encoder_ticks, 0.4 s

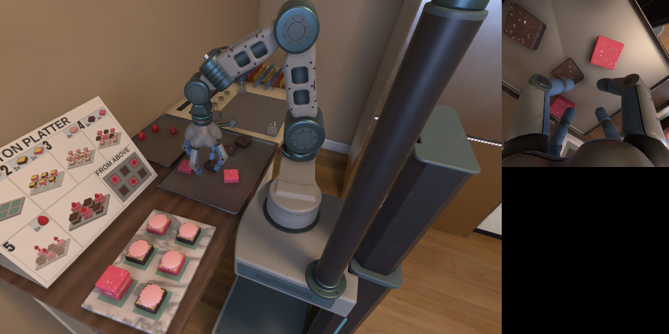R joints 79 -93 6 128 -1 46 -75, 375 -92 64, 0 1 -100, 2 100 1, 62, tips 0 -40 158, 40 0 157, 0 41 157, -40 0 157. Torso joints 578. Base. Camera 19 500 645, 24 -72 -66, -93 -36 5
2952,993,2113,3504,2039,2575,1195,62,0,-40,158,40,0,157,0,41,157,-40,0,157,578,0,0,2048

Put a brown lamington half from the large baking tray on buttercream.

2989,1060,2130,3505,2045,2557,1089,62,0,-40,158,41,0,157,0,41,157,-40,0,157,578,0,0,2048
